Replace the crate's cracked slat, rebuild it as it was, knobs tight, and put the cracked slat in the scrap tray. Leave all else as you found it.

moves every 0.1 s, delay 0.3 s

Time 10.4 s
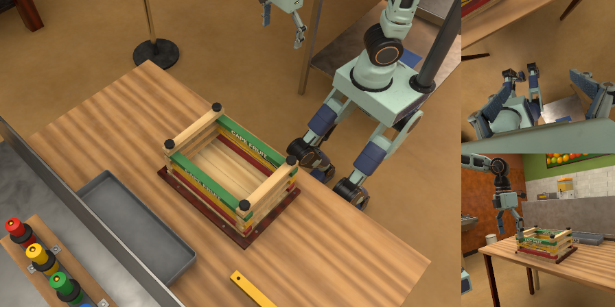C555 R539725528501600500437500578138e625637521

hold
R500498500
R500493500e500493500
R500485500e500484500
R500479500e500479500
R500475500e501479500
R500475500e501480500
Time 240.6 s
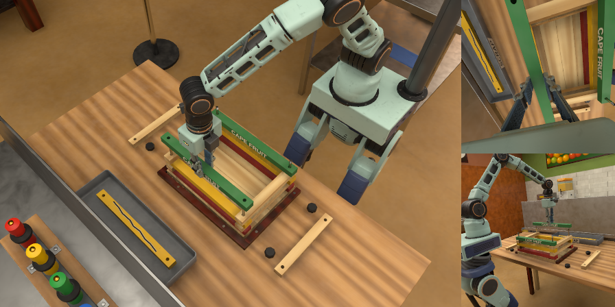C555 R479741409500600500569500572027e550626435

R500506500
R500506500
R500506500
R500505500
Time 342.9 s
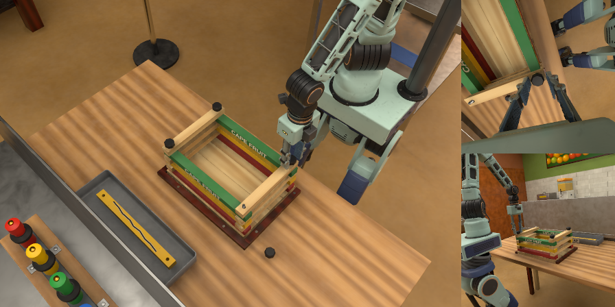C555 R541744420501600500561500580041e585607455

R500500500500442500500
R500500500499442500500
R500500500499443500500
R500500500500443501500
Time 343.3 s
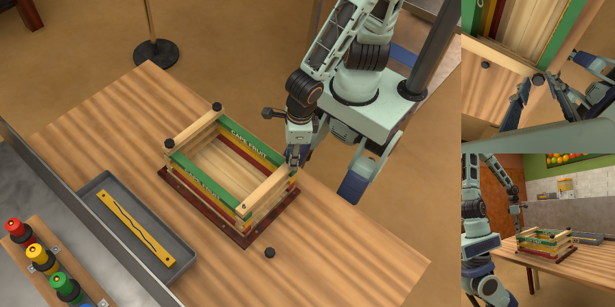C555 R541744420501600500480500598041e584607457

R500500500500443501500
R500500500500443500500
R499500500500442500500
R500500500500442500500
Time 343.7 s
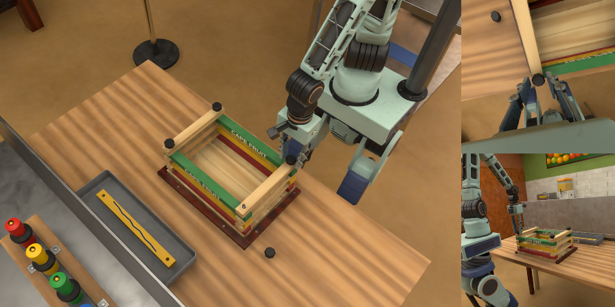C555 R541744420500600500413500549041e583607458

R500500500500443500500
R500500500500443500500
R500500500499443500500
R500500500499443500500
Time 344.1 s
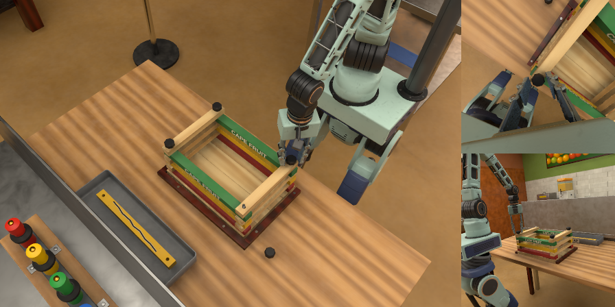C555 R541744420501600500406501466041e582607459

R500500501500443500500
R500500500500444500460
R500500500500461500500
R500500500500484500500
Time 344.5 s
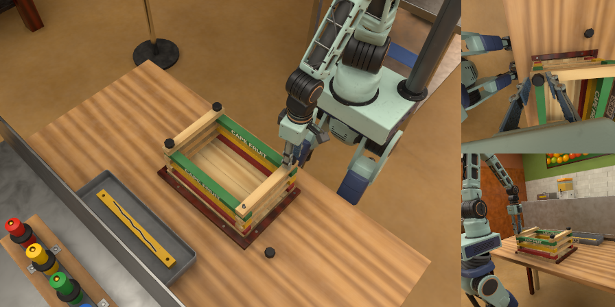C555 R541744420501600500463500407041e581607460

hold
hold
hold
R500500500500502500500
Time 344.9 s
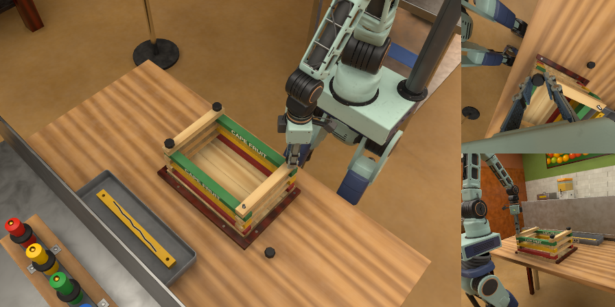C555 R541744420501600500498500400030e581607460

R500500500500519500500
R500500500500542500500
R500500500500554500500
R500500500500557500500
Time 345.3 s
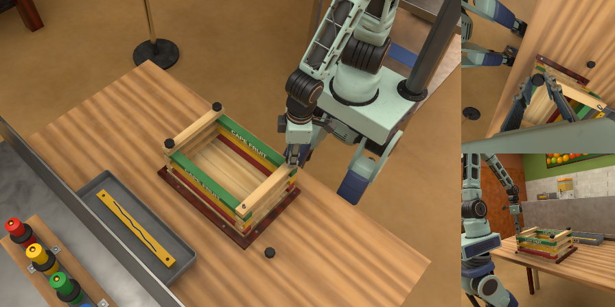C555 R541744420501600500486500401030e581607460

R500500500500557500500e504500496
R500500500501557500500
R500500500501557499500
R500500500500557499500
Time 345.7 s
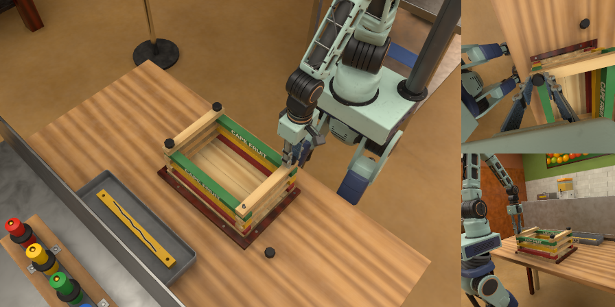C555 R541744420500600500418500443030e582606459

R500500500500557499500
R500500500500557499500
R501500500500557499500
R501500500500557499500
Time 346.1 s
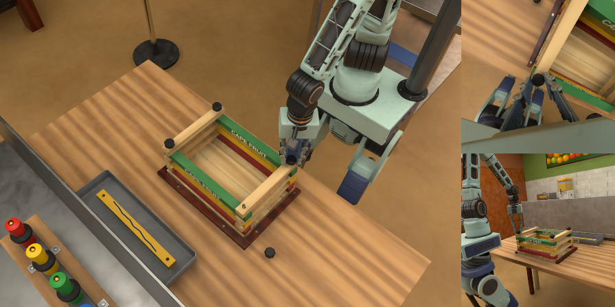C555 R541744420500600500403500524030e582607458

R501500500500558499500
R501500500500558499500
R501500500500557500500
R501500500500557500500e506501495
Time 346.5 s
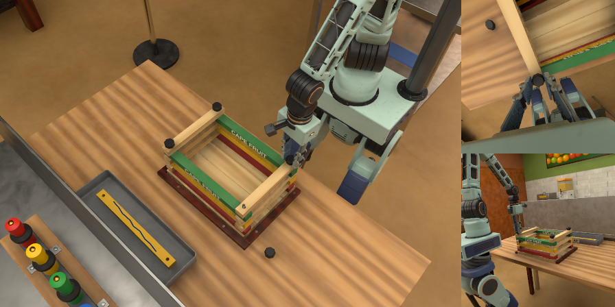C555 R541744420500600500454500589030e583607457

R501500500500557499500
R501500500500556499500
R501500499500557499500
R501500499501557500500
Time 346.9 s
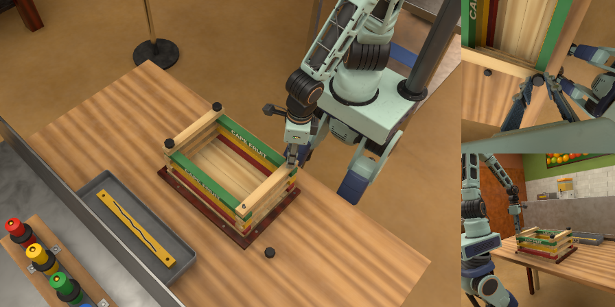C555 R541744420500600500536500593030e585607455

R501501499501557499500
R501501499500558499500
R501501499500557499500
R501501499500555499500e510503490
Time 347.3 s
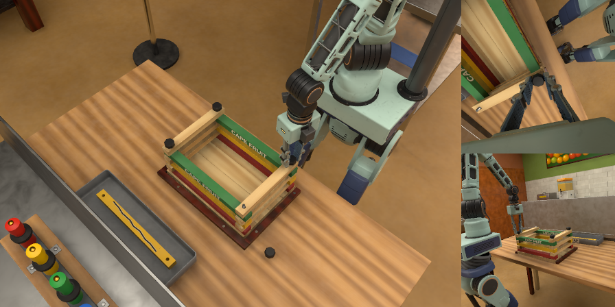C555 R541744420500600500594500534030e587607453

R501501499500538499500
R501501499500515500500
R501501499500503500500
hold
